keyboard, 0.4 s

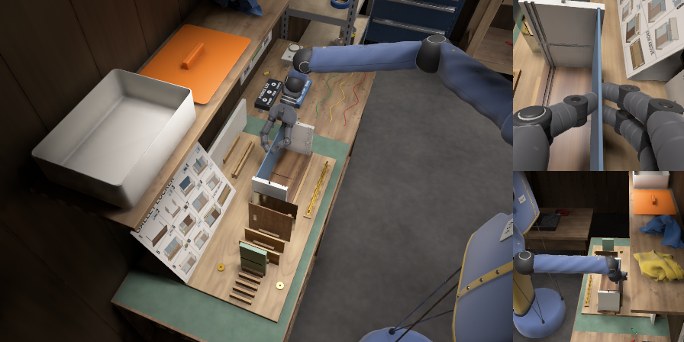R 49 1145 990, -33 70 -63, -90 -5 42, 0, tips 0 -10 176, 15 10 178, -15 10 177. Base. Camera 1332, -1 79 61, 100 1 0

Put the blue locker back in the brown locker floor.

> z5 thumb 0 -23 10 index 0 21 8 middle 0 21 8
